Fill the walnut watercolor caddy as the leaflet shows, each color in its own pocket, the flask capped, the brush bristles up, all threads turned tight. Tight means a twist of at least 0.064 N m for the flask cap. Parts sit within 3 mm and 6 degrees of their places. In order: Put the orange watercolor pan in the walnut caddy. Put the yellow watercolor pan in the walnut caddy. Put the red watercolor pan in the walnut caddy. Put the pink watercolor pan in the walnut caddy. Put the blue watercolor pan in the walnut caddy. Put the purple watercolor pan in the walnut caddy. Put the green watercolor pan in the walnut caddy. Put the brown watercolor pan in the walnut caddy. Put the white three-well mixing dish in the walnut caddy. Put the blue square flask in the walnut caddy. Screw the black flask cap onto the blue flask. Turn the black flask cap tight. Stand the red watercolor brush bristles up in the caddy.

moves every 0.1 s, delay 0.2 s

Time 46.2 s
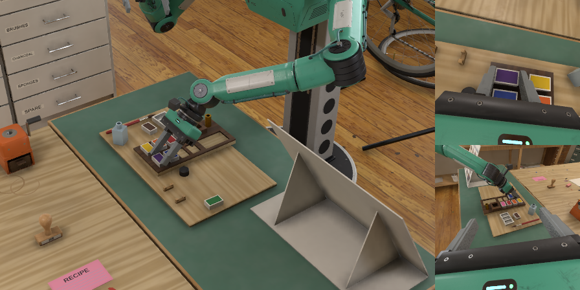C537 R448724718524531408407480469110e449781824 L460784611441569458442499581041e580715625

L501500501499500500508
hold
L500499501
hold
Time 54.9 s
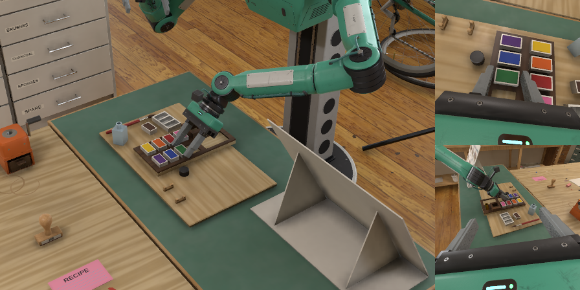C537 R448725718524531408407480469110e449781824 L475783622441569458442500581049e594718624

L490487518500498499500
L480495527501497499500
L471501534501496500500e457506504
L468503538500496500500
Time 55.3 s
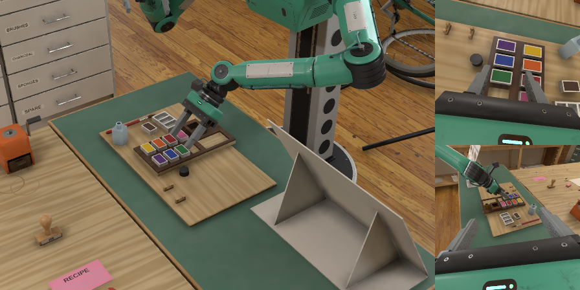C537 R448724718524531408407480469110e449781824 L472777627443570457440501580060e588717624

L467503540500496499500
L468504539500496499500e450511513
L471505536500496500500e452507515
L475506531500496500500e459508515
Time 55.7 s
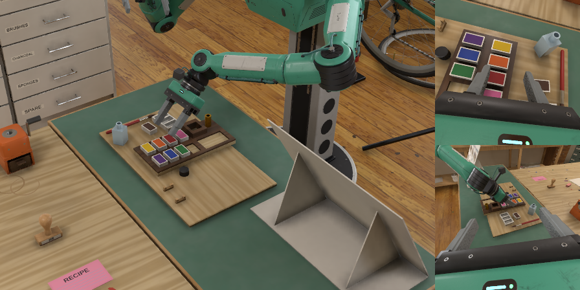C537 R447725718524531408407480469110e449781824 L459779643446570454436501577060e568720628

L484505520
L492504511500499500500
hold
hold
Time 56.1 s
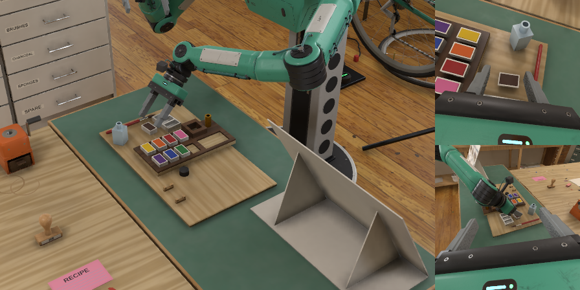C537 R447725718524531408407480469110e449781824 L450781653448570452432501574060e556723633

hold
hold
hold
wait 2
L501504499
